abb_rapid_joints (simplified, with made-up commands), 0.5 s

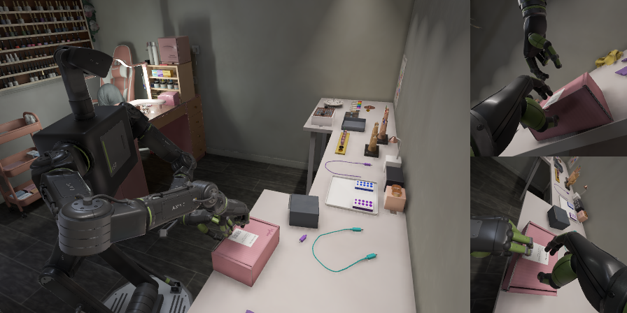R joints 97 49 -110 106 79 -37 13, 500 -140 152, 4 -2 -100, 65 76 1, 47, tips 15 16 124, 24 78 126, 7 78 125, -10 40 66, -21 39 60. L joints 40 11 -95 97 -50 -79 95, 461 -91 81, 76 -16 -63, -62 14 -78, 43, tips 15 -18 124, 24 -76 125, 6 -76 125, -10 -40 66, -21 -39 60. Torso joints 452. Base. Camera 587 -840 774, -9 88 -46, 100 7 -5
T_ROB_R: MoveAbsJ [96.5,49.3,-110.5,106.3,79.2,-36.9,12.6], v10, fine, tool0;
T_ROB_R: g_MoveTo 47.2;
T_ROB_R: Set_thumb [15.2,16.0,124.4];
T_ROB_R: Set_index [23.6,78.4,125.6];
T_ROB_R: Set_middle [6.5,78.0,125.2];
T_ROB_R: Set_ring [-9.8,40.0,65.8];
T_ROB_R: Set_little [-21.3,39.5,59.6];
T_ROB_L: MoveAbsJ [40.3,10.7,-94.6,97.1,-49.6,-79.1,95.0], v10, fine, tool0;
T_ROB_L: g_MoveTo 43.4;
T_ROB_L: Set_thumb [14.9,-17.6,123.8];
T_ROB_L: Set_index [24.0,-76.1,125.1];
T_ROB_L: Set_middle [5.8,-76.0,124.8];
T_ROB_L: Set_ring [-10.1,-39.9,66.3];
T_ROB_L: Set_little [-21.5,-39.2,59.7];
Set_torso [451.9];
Set_base [0.0,0.0,0.0];

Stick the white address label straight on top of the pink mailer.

T_ROB_R: MoveAbsJ [98.5,53.4,-109.9,107.9,83.7,-38.7,7.6], v60, fine, tool0;
T_ROB_R: g_MoveTo 50.0;
T_ROB_R: Set_thumb [15.3,14.3,124.3];
T_ROB_R: Set_index [23.5,79.5,125.6];
T_ROB_R: Set_middle [6.5,79.2,125.1];
T_ROB_R: Set_ring [-9.8,40.0,65.6];
T_ROB_R: Set_little [-20.7,39.5,60.1];
T_ROB_L: MoveAbsJ [41.4,10.0,-94.9,96.0,-48.6,-78.9,95.6], v20, fine, tool0;
T_ROB_L: Set_thumb [15.2,-18.2,123.8];
T_ROB_L: Set_ring [-10.1,-39.8,66.3];
T_ROB_L: Set_little [-20.9,-39.4,59.2];
Set_base [0.1,-0.2,0.0];
